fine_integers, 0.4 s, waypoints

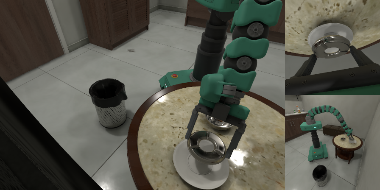R 376 693 578, 39 44 -81, -74 67 0, 95. Camera 576 913 976, -10 -74 -67, -99 16 -3
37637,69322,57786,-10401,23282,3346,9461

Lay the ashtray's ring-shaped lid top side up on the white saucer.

39215,70951,54775,-10402,23283,3348,8980
